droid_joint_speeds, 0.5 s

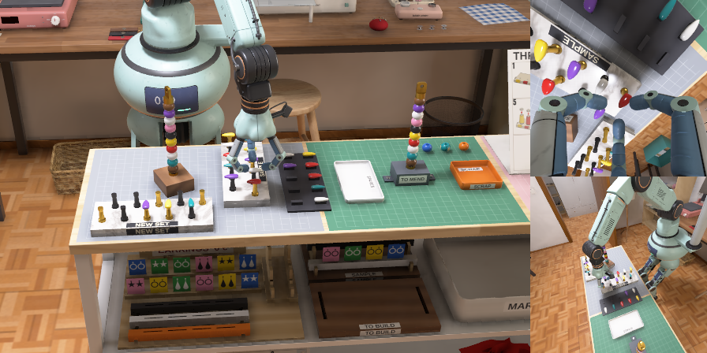R joints -20 42 86 -4 46 19, 521 197 85, 0 -1 -100, 100 7 0, 34, tips 0 -26 133, 22 12 132, -21 13 133. Torso joints 287. Base. Camera 1926 93 965, -84 8 -54, 8 100 1

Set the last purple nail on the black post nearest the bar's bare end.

[-0.29, -0.12, 0.29, -0.06, -0.17, 1.01, 0.76, 0.000, 0.000, 0.000, 0.000, 0.000, 0.000, 0.000, 0.000, 0.000, 0.000, 0.000, 0.000, 0.000]
